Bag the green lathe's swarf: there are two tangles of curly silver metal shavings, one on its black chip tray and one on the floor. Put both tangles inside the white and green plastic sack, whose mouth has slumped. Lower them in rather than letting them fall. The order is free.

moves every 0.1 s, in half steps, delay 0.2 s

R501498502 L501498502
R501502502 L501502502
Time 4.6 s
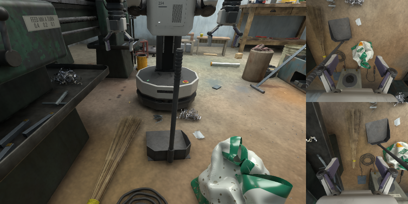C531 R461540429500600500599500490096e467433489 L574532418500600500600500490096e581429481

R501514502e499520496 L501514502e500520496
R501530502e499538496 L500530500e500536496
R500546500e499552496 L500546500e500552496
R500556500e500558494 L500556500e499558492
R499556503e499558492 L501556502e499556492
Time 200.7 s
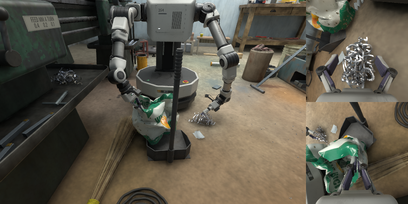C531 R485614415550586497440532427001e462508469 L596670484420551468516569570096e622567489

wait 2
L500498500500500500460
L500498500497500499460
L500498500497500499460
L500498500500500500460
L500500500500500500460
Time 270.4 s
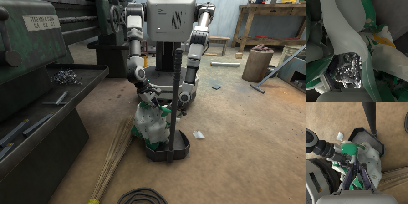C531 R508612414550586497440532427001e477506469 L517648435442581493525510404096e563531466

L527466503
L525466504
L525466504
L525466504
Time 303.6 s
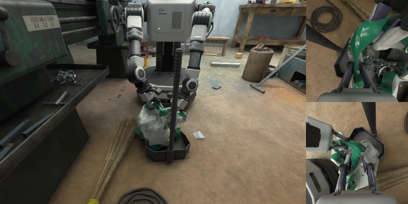C531 R508612414550587497440532427030e477506469 L521627413449580468447500585001e561512462

R488478502
R478458504
R467440504
R462436508
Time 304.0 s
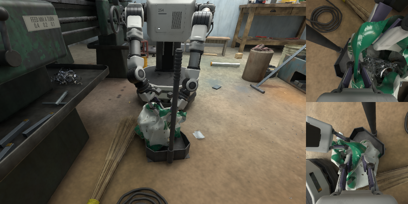C531 R507610414550586497440532427030e476503469 L521627413449580468447500585001e561512462

R457432512
R451426518 L501496502
R444418527 L498490501
R438410534 L497482499
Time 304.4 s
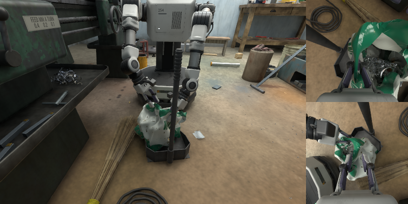C531 R499598416550586497440532427030e471489469 L521627413449580468447500585001e561512462

R435408537 L495478498
R439414536 L495476498
R451432529 L495478498
R465450521 L497478499
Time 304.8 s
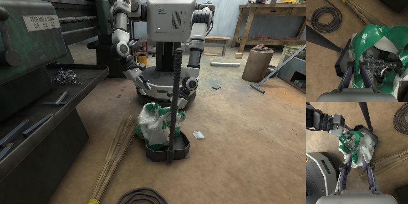C531 R486580422550586496440532427030e463471474 L520623412449580468447500585001e560509462

R481474511 L497478499
L497478497
R499496503 L497486499
hold
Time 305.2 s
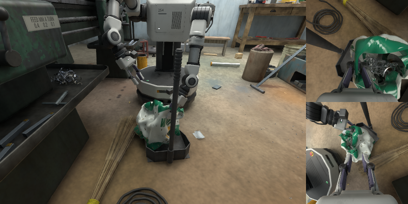C531 R481573425550586497440532427030e459465477 L520619412449580468447500585001e559505462

hold
L500496500498500501500
hold
hold
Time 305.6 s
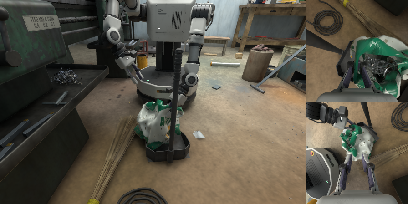C531 R481573425550586497440533427030e459465477 L520619412449580468447500585001e559505462

L501498502
hold
hold
R500498500
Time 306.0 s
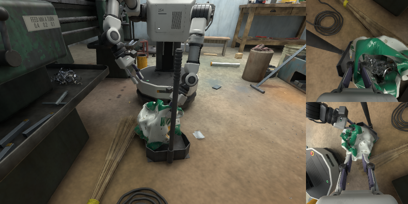C531 R481573425550586497440533427030e459465477 L519619411449580468447500585001e559505462

R495496493494502500500
R483492477484506502500
R464484456472512506500
R439474439460520513500
R410466431453526522500
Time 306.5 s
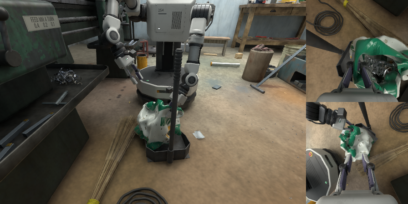C531 R479573422549586491438527427030e457464477 L520619412449580468447500585001e559505462

R378460434452534533500
R347458450459540545500
R325458482471544553500
R314462522486544561500
